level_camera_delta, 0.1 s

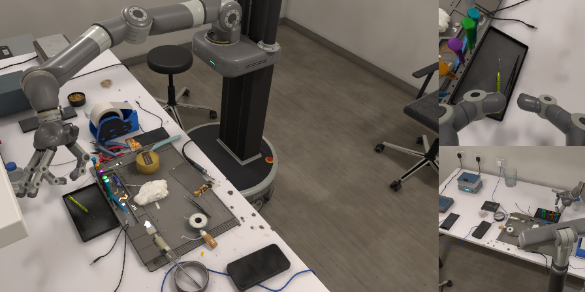R -391 800 714, 26 81 -53, -58 -31 -76, 13, tips 0 -20 158, 30 121 160, 0 17 161, -30 121 160. Camera 905, 3 67 74, 100 -5 0

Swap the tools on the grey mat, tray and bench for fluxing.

R501456498500500500499t500501500i500502498m500499500r500502498
